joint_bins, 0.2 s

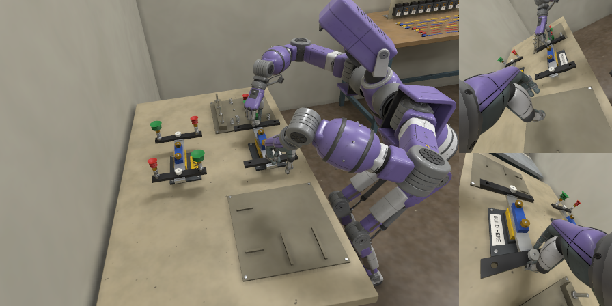R joints 126 67 -90 115 94 -56 -3, 499 -189 87, 0 0 -100, 65 76 0, 19, tips 15 23 124, 15 70 125, 6 44 75, -10 41 66. L joints 135 65 -82 94 119 -79 -35, 506 247 196, 0 0 -100, -38 93 0, 42, tips 15 -18 124, 24 -75 126, 6 -75 125, -10 -40 66. Torso joints 348. Base. Camera 706 982 825, -5 -80 -60, -99 13 -9

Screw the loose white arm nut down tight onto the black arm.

128 128 128 127 129 128 126 50 128 129 128 128 128 128 128 128 128 128 128 128 128 128 128 128 128 128 128 110 128 128 128 128 128 128 128 128 128 128 128 128 128 128 128 128
